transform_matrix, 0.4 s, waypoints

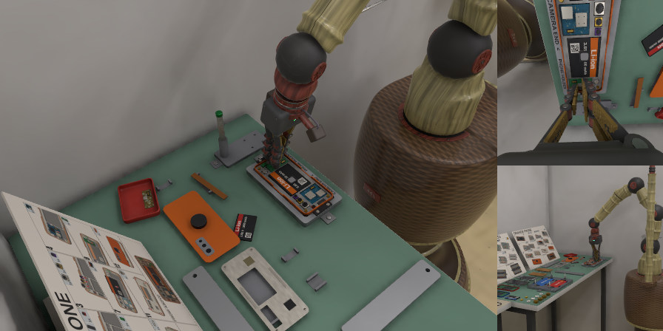R 468 -57 889, 2 -22 -97, 99 12 0, 8. Base. Camera 843 512 1567, -33 -61 -72, -86 51 -4
matrix: -0.115 0.993 0.025 0.468 0.967 0.118 -0.224 -0.057 -0.225 -0.002 -0.974 0.889; gripper: 0.008
base: 0.000 0.000 0.000

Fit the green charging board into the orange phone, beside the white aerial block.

matrix: -0.118 0.993 0.021 0.468 0.968 0.120 -0.222 -0.056 -0.223 -0.006 -0.975 0.888; gripper: 0.012
